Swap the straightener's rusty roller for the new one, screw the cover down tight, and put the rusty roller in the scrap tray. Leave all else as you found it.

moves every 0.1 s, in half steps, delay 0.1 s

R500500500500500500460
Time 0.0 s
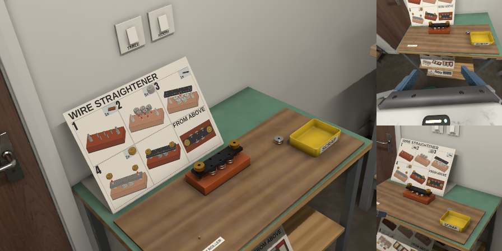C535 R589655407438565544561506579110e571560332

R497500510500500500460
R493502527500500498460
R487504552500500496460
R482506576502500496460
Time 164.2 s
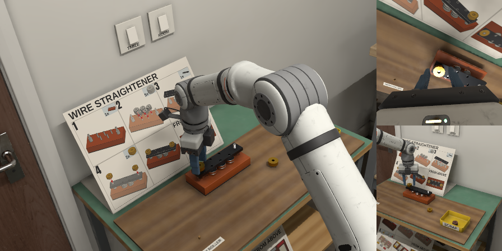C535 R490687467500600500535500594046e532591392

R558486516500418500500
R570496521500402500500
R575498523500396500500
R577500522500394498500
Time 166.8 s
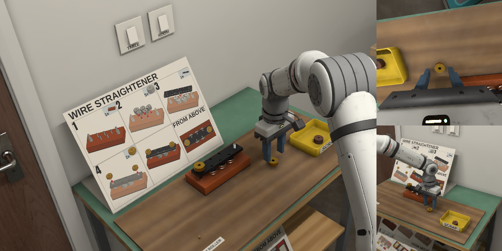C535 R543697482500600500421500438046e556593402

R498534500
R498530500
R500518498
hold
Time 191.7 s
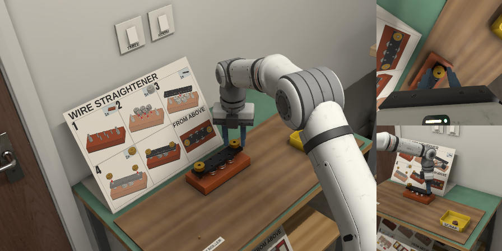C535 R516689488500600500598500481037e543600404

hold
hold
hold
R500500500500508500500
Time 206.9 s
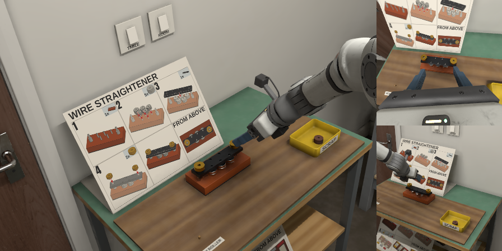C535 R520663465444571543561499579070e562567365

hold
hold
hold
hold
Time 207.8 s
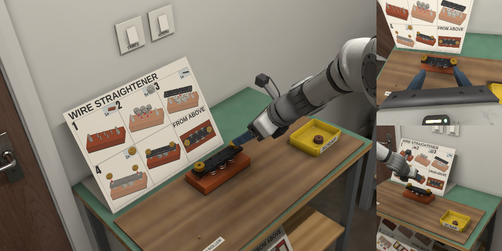C535 R520663465444571543560499580070e562567365

done
